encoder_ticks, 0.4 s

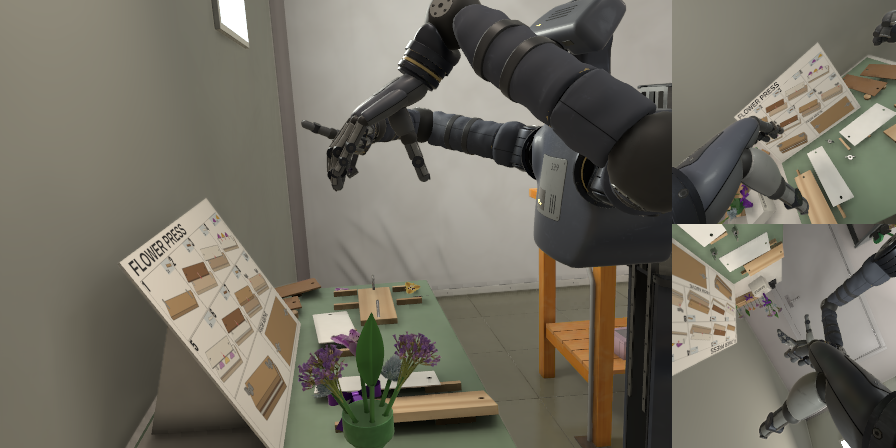R joints 106 43 -94 110 2 9 -12, 544 41 370, 73 64 25, -56 77 -32, 96, tips 15 -12 123, 21 106 124, 4 106 125, -13 107 122, -28 104 102. L joints 114 68 -71 115 88 -98 46, 456 301 321, 0 0 -100, -100 0 0, 96, tips 15 12 123, 21 -106 124, 4 -106 125, -13 -107 122, -28 -104 102. Torso joints 641. Base. Camera 486 1053 423, 5 -98 -21, -100 -3 -8
3257,2543,976,3301,2068,2156,1914,96,15,-12,123,21,106,124,4,106,125,-13,107,122,-28,104,102,3342,2821,1242,3358,3053,930,2574,96,15,12,123,21,-106,124,4,-106,125,-13,-107,122,-28,-104,102,641,0,0,2048

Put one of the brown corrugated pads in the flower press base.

3259,2593,955,3326,2387,1852,2161,96,15,-12,123,21,106,124,4,106,125,-13,107,122,-28,104,102,3342,2820,1242,3356,3053,930,2574,96,15,12,123,21,-106,124,4,-106,125,-13,-107,122,-28,-104,102,640,0,0,2048
